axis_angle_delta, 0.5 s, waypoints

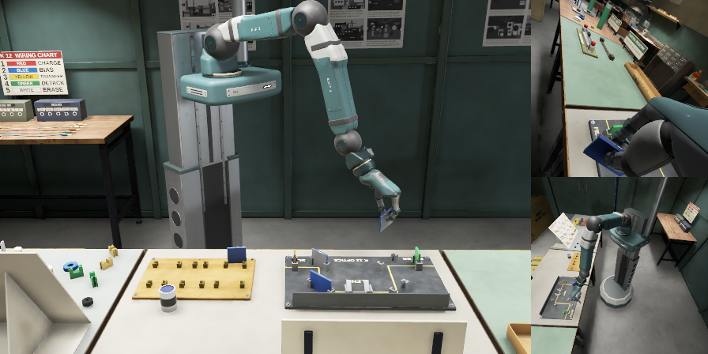R 639 128 127, 3 13 -99, 100 1 3, 2, tips 15 37 124, 21 52 126, 4 55 125. Base. Camera 1361 -968 728, -70 62 -35, 67 75 -2

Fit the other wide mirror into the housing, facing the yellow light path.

position: -0.1 0.0 0.1; rotation: 0.29 0.00 -0.96 0.8; gripper: 0.0; thumb: 0.1 0.9 -0.3; index: -0.1 -0.7 -0.3; middle: 0.0 -0.2 -0.1
base: 4.8 -0.2 -4.5
